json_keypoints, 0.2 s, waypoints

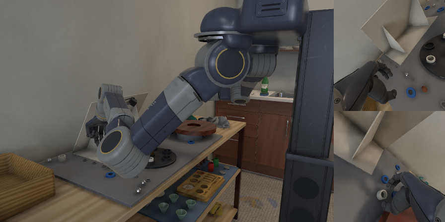R 609 -424 59, -2 -13 -99, 99 -17 0, 42, tips 15 19 124, 24 75 126, 6 76 125, -10 40 66, -21 39 59. L 560 134 138, 0 0 -100, -94 34 0, 38, tips 15 -20 124, 24 -73 125, 6 -73 125, -10 -40 66, -21 -39 60. Base. Camera -110 762 455, 51 -84 -20, -85 -52 1
{"right": {"points": [612.2, -408.2, 177.5, 578.7, -418.4, 58.6, 639.7, -429.0, 58.5], "thumb": [14.5, 18.6, 124.3], "index": [23.8, 75.2, 125.7], "middle": [6.4, 75.8, 125.4], "ring": [-10.0, 40.0, 65.8], "little": [-21.1, 39.4, 59.1]}, "left": {"points": [560.6, 134.0, 258.1, 533.0, 143.7, 138.2, 587.1, 124.1, 138.0], "thumb": [14.6, -20.4, 124.0], "index": [23.9, -73.0, 125.1], "middle": [6.5, -72.9, 125.0], "ring": [-9.9, -40.2, 65.9], "little": [-21.4, -39.0, 59.6]}, "base": [0.0, 0.0, 0.000]}

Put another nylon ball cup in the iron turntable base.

{"right": {"points": [613.8, -405.0, 164.4, 583.1, -416.4, 45.7, 637.8, -426.5, 45.5], "thumb": [14.5, 22.6, 124.3], "index": [23.8, 70.2, 125.7], "middle": [6.4, 70.8, 125.5], "ring": [-10.1, 39.9, 65.7], "little": [-21.5, 39.5, 58.4]}, "left": {"points": [560.6, 134.1, 258.1, 533.0, 143.8, 138.3, 587.1, 124.3, 138.0], "thumb": [14.8, -20.9, 124.3], "index": [23.9, -72.4, 125.0], "middle": [6.4, -72.7, 124.9], "ring": [-10.0, -40.2, 66.1], "little": [-20.8, -39.2, 58.8]}, "base": [-0.1, 0.1, 0.000]}
